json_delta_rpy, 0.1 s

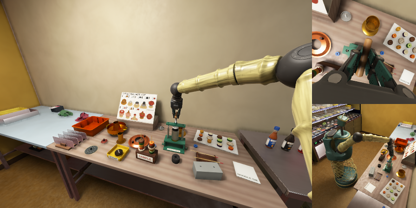R 875 -229 1107, 33 -13 -94, -36 -93 0, 18. Base. Camera 144 -8 1451, 94 -8 -32, -8 -100 0

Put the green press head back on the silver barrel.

{"arm": {"position": {"x": 0.0, "y": -0.7, "z": -1.7}, "grip": 0.09}}
